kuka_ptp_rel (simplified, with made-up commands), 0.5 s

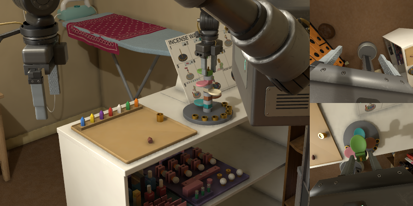R joints 28 108 -84 93 -34 13 -48, 152 -737 977, 0 0 -100, -75 -66 0, 42. L joints 136 26 -130 91 -74 40 146, 548 285 1301, 0 0 -100, 0 -100 0, 110. Torso joints 875. Camera 310 1188 1688, 3 -91 -40, -100 -2 -3

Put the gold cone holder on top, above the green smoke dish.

R: PTP_REL {A1 -2.48, A2 -0.56, A3 13.72, A4 1.05, A5 -11.09, A6 -0.16, A7 -9.45}
L: PTP_REL {A1 -0.15, A2 -0.26, A3 -0.04, A4 -0.31, A5 0.01, A6 0.08, A7 -0.06}
